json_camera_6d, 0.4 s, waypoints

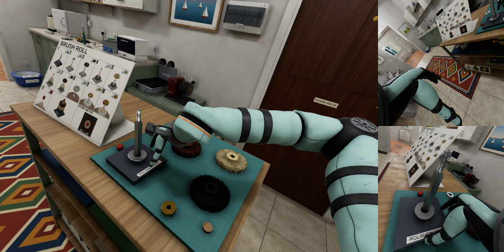R -104 76 479, -52 77 36, -17 -51 84, 44, tips 13 0 105, 13 78 106, 5 36 62. L -386 120 -58, -17 86 48, 52 49 -70, 81, tips 13 10 103, 18 -89 104, 3 -90 105. Base. Head -33 14. Camera 1241, 17 -86 -48
{"right": {"position": [-0.104, 0.076, 0.479], "rotation": [-0.833, -0.381, -0.400, -0.173, -0.508, 0.844], "gripper": 0.044, "thumb": [0.013, 0.000, 0.105], "index": [0.013, 0.078, 0.106], "middle": [0.005, 0.036, 0.062]}, "left": {"position": [-0.386, 0.120, -0.058], "rotation": [0.837, -0.131, 0.531, 0.520, 0.491, -0.699], "gripper": 0.081, "thumb": [0.013, 0.010, 0.103], "index": [0.018, -0.089, 0.104], "middle": [0.003, -0.090, 0.105]}, "base": [0.000, 0.000, 0.000], "head": [-0.579, 0.239]}

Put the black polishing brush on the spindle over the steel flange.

{"right": {"position": [0.052, 0.119, 0.444], "rotation": [-0.704, -0.199, -0.682, -0.531, -0.489, 0.692], "gripper": 0.044, "thumb": [0.013, 0.000, 0.105], "index": [0.013, 0.078, 0.106], "middle": [0.005, 0.036, 0.062]}, "left": {"position": [-0.385, 0.119, -0.058], "rotation": [0.837, -0.130, 0.531, 0.520, 0.492, -0.698], "gripper": 0.081, "thumb": [0.013, 0.010, 0.103], "index": [0.018, -0.089, 0.104], "middle": [0.003, -0.090, 0.105]}, "base": [0.000, 0.000, 0.000], "head": [-0.578, 0.239]}
